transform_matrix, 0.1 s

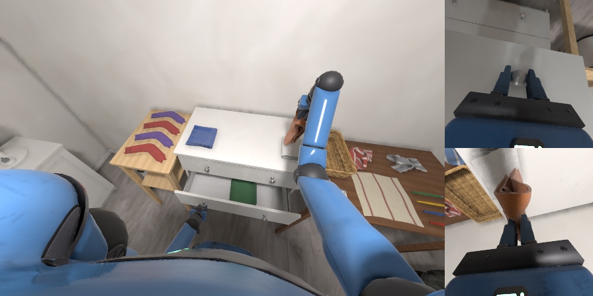R 727 -246 625, 38 -4 -92, 10 99 0, 13. L 374 203 69, 64 1 -76, -1 100 1, 34. Base. Head 11 52. Camera 105 16 1084, 61 12 -78, 20 -98 0
right matrix: -0.917 0.104 0.384 0.727 0.094 0.995 -0.043 -0.246 -0.387 -0.004 -0.922 0.625; gripper: 0.013
left matrix: -0.764 -0.010 0.645 0.374 -0.003 1.000 0.011 0.203 -0.645 0.006 -0.764 0.069; gripper: 0.034
base: 0.000 0.000 0.000
head: 0.200 0.900

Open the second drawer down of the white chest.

right matrix: -0.917 0.100 0.386 0.726 0.093 0.995 -0.037 -0.246 -0.387 0.002 -0.922 0.626; gripper: 0.007
left matrix: -0.766 -0.004 0.642 0.366 -0.001 1.000 0.005 0.200 -0.642 0.003 -0.766 0.069; gripper: 0.024
